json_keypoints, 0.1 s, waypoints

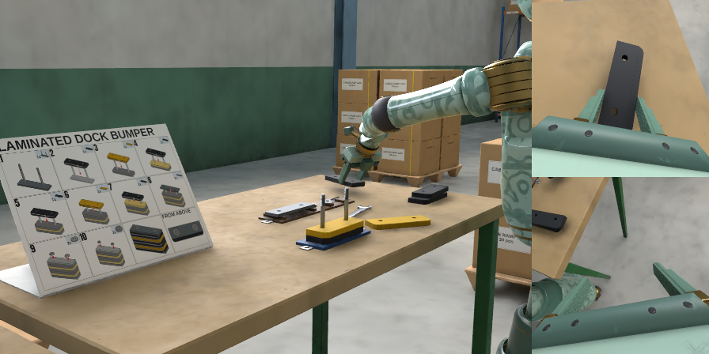R 408 -483 146, 44 37 -82, 64 -77 0, 110. L 684 20 42, 55 -15 -82, -28 -96 -1, 54. Base. Camera -618 1566 403, 73 -66 -17, -67 -74 0
{"right": {"points": [355.7, -527.1, 244.7, 366.4, -432.9, 146.5, 449.8, -532.6, 145.9]}, "left": {"points": [618.4, 37.4, 140.8, 674.0, -16.1, 41.6, 694.7, 55.1, 42.5]}, "base": [0.0, 0.0, 0.000]}

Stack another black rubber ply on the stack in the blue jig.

{"right": {"points": [356.0, -525.5, 244.9, 366.7, -432.0, 146.0, 449.9, -531.9, 146.1]}, "left": {"points": [555.3, 159.6, 205.3, 590.6, 100.5, 101.4, 626.2, 158.0, 102.8]}, "base": [0.4, 0.1, 0.000]}
